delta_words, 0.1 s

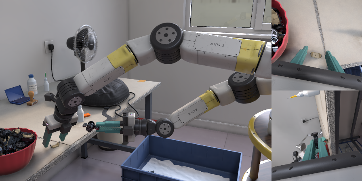R -146 455 999, -100 0 1, 0 100 -1, 12. L -311 480 933, -39 84 38, 70 0 72, 58. Camera 507, 0 29 96, 100 0 0

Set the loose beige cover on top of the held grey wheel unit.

R right 0 close 3 L down 1 near 1 close 23
